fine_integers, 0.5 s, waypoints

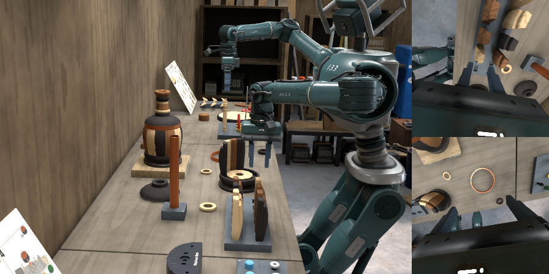R 467 -268 309, -1 0 -100, 0 -100 0, 110. L 353 303 184, 0 -1 -100, 100 3 0, 34. Base. Camera 416 1632 634, 7 -96 -27, -100 -8 2
46736,-26761,30889,-31378,-21,182,11000,35277,30323,18366,21820,22474,-88,3359,0,0,0

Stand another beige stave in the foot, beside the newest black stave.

46734,-26795,30877,-31384,-20,186,11000,35178,31188,16279,22022,22375,-58,3359,-17,-24,-1
